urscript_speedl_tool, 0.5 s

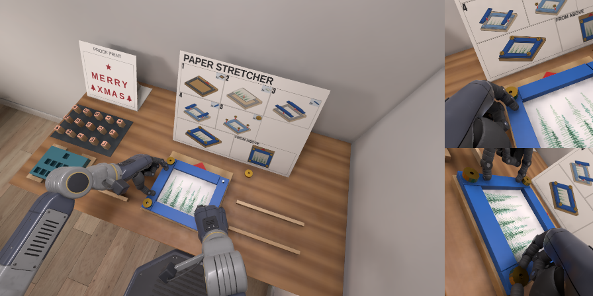R -24 635 83, 0 100 0, -26 1 97, 10, tips 15 29 107, 17 64 108, 6 43 68, -10 40 60, -21 40 54. L -170 623 216, 40 91 -15, -35 0 -93, 46, tips 17 -6 123, 15 -90 124, 7 -43 74, -10 -40 66, -21 -39 59. Base. Camera 1470, 3 88 47, 100 -4 0

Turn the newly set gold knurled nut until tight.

speedl(in_tool([-0.001, 0.000, 0.001, -0.01, -0.01, 0.52]), a=5) # right
rq_move(255) # right
set_thumb([-0.004, -0.019, 0.011]) # right
set_index([-0.003, 0.020, 0.014]) # right
set_middle([0.000, 0.000, -0.007]) # right
set_ring([0.000, 0.002, -0.003]) # right
set_little([-0.001, 0.002, -0.005]) # right
speedl(in_tool([0.000, 0.000, 0.000, 0.00, 0.00, 0.00]), a=5) # left
rq_move(173) # left
set_thumb([0.001, -0.003, 0.000]) # left
set_index([0.001, 0.000, -0.002]) # left
set_middle([0.000, 0.000, 0.000]) # left
set_ring([0.000, 0.000, 0.000]) # left
set_little([0.000, 0.000, 0.000]) # left
set_base([0.000, 0.000, 0.000])
